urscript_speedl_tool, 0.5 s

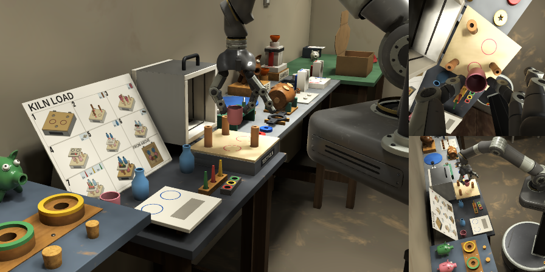R 91 358 1308, 0 100 0, 100 0 4, 44, tips 0 -36 176, 30 106 171, 0 31 178, -30 106 171. Base. Camera 534, 0 32 95, 100 0 0

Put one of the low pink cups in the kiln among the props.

speedl(in_tool([0.124, 0.073, 0.093, 0.00, 0.00, 0.00]), a=5)
rq_move(205)
set_thumb([0.000, 0.000, 0.000])
set_index([0.000, 0.000, 0.000])
set_middle([0.000, 0.000, 0.000])
set_ring([0.000, 0.000, 0.000])
set_base([0.000, 0.000, 0.000])
